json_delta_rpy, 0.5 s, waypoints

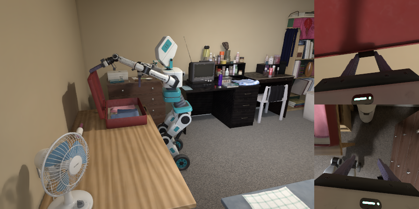R 396 -266 192, 7 0 -100, 2 -100 0, 88. L 824 267 479, 90 12 -42, -14 99 0, 60. Base. Camera 361 2125 783, -7 -94 -34, -100 8 -2

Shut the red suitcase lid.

{"right": {"position": {"x": -0.1, "y": 0.2, "z": 0.1}}, "left": {"position": {"x": -26.7, "y": -0.6, "z": 5.4}, "rotation": {"roll": -0.6, "pitch": 3.6, "yaw": -0.3}, "grip": 0.42}, "base": {"forward": -0.1, "left": 0.0, "turn_left": 0.0}}
